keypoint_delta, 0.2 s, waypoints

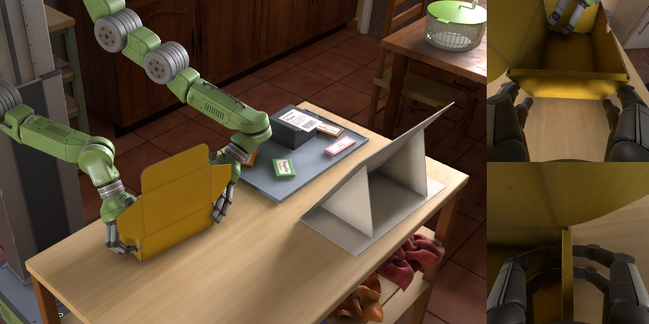R -230 1049 1072, 39 80 -46, -76 1 -65, 4, tips 19 -9 129, 18 11 129, -18 11 129, -18 -10 127. L -91 1037 1246, -58 64 -51, -66 0 75, 126, tips 19 76 145, 18 -76 145, -18 -67 148, -18 68 148. Base. Camera 1068, 1 59 81, 100 -3 0

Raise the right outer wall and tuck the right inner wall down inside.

R494519506504489484511489491t500509493i500484489m500481487r500514491 L501501499502499496497500504t500493503i500510504m500502500r500497500 B500500500
